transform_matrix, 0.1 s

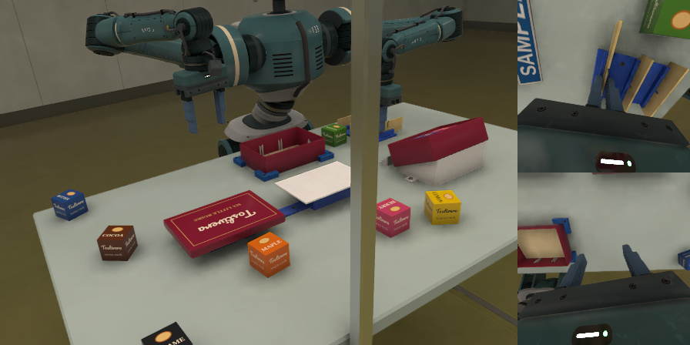R 331 -402 164, 0 0 -100, 20 -98 0, 66. L 348 100 37, 0 0 -100, -100 0 0, 9. Base. Camera 1210 -765 469, -80 44 -42, 51 86 -8
right matrix: 0.980 0.200 -0.001 0.331 0.200 -0.980 -0.001 -0.402 -0.001 0.001 -1.000 0.164; gripper: 0.066
left matrix: 0.005 -1.000 -0.002 0.348 -1.000 -0.005 -0.001 0.100 0.001 0.002 -1.000 0.037; gripper: 0.009
base: 0.000 0.000 0.000

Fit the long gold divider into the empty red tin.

left gripper: 0.007
